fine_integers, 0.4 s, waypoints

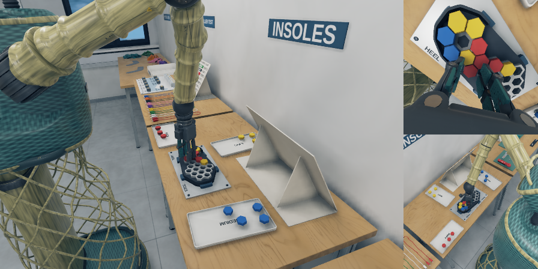R 548 -168 71, -1 -1 -100, 48 -88 0, 38. Base. Camera 329 -1034 641, 28 84 -47, 94 -34 -4
54836,-16770,7053,30399,7694,-130,3766,0,0,0

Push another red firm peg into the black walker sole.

54867,-16705,7321,30400,7687,-91,3686,2,0,-1
